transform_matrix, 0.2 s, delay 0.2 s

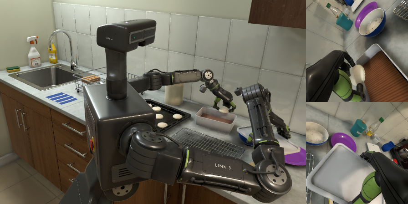R 558 -124 1073, 0 -1 -100, 100 -5 1, 96, tips 16 -26 115, 22 120 115, 4 120 117, -12 120 114, -28 112 97. L 689 290 981, 20 9 -98, -62 78 -6, 31, tips 16 -15 108, 16 -78 108, 6 -45 62, -10 -43 56, -22 -42 51. Base. Camera -159 -734 1575, 35 85 -40, 93 -37 3
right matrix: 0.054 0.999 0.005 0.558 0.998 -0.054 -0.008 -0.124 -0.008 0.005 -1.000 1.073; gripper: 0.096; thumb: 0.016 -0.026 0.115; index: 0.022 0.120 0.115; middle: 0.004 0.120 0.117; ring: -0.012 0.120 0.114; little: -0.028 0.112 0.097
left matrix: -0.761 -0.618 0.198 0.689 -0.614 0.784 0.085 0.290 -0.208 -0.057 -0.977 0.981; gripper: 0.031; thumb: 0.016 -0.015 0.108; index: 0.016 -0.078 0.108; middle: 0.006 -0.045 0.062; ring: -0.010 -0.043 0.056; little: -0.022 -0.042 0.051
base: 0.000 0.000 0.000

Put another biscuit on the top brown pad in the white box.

right matrix: 0.054 0.999 0.005 0.557 0.998 -0.054 -0.007 -0.124 -0.007 0.005 -1.000 1.074; thumb: 0.013 -0.023 0.116; index: 0.022 0.111 0.119; middle: 0.005 0.114 0.119; ring: -0.012 0.114 0.116
left matrix: -0.748 -0.631 0.208 0.696 -0.627 0.774 0.093 0.290 -0.219 -0.061 -0.974 0.979; gripper: 0.016; thumb: 0.015 -0.020 0.107; index: 0.017 -0.073 0.107; middle: 0.007 -0.045 0.063; ring: -0.011 -0.043 0.056
